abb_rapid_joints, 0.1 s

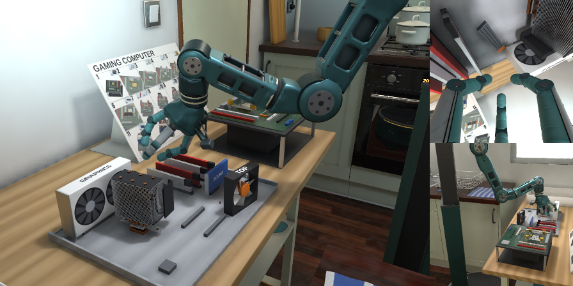R joints 2 17 98 -12 -110 -19, 572 -38 115, 67 -2 -74, 71 29 64, 39, tips 0 -28 152, 24 14 152, -24 14 153. Torso joints 734. Base. Camera 434 757 488, -1 -91 -41, -100 1 0
MoveAbsJ [1.9,17.3,97.5,-12.3,-110.5,-18.8], vmax, fine, tool0;
g_MoveTo 39.5;
Set_thumb [0.0,-28.1,152.4];
Set_index [24.4,14.1,152.5];
Set_middle [-24.2,13.9,152.6];
Set_torso [733.9];
Set_base [0.0,0.0,0.0];

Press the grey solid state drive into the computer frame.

MoveAbsJ [-2.7,17.9,95.4,-24.6,-110.7,-35.0], vmax, fine, tool0;
g_MoveTo 40.0;
Set_thumb [0.0,-28.3,152.4];
Set_index [24.6,14.1,152.8];
Set_middle [-24.5,14.0,152.9];
Set_base [0.1,0.0,0.0];
